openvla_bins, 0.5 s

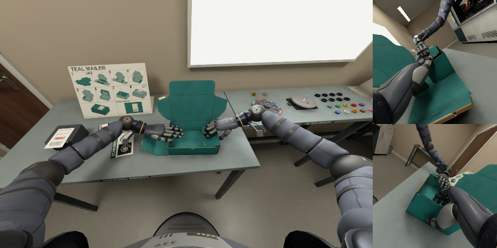R 136 71 620, -38 67 64, -92 -23 -30, 48, tips 16 20 124, 21 83 126, 3 83 126, -13 83 121, -27 79 109. L -98 99 655, 49 65 59, -87 32 38, 27, tips 51 -105 74, 27 -144 97, 4 -150 106, -18 -144 98, -39 -125 83. Base. Head 0 48. Camera 1411, 0 -67 -74

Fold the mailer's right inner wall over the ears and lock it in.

130 116 118 135 118 143 126 128 128 128 128 128 128 128 128 128 128 126 128 128 129 128 128 128 128 128 128 128 73 128 128 128 128 128 128 128 128 128 128 128 128 127 129 128 128 128 128 128 128
